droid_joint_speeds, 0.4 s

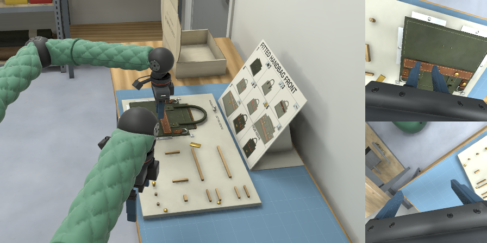R joints 109 23 -85 106 -69 97 -95, 637 75 248, 0 0 -100, 0 100 0, 110. L joints 125 95 -114 111 91 -101 39, 556 681 76, 0 1 -100, -37 93 0, 27. Torso joints 487. Base. Camera 865 -775 1101, -13 80 -58, 98 18 4

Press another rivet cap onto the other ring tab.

[0.00, 0.00, 0.00, 0.00, 0.00, 0.00, 0.00, 0.00, -0.14, -0.16, 0.07, 0.31, 0.11, 0.11, 0.45, 0.76, 0.000, 0.000, 0.000, 0.000]
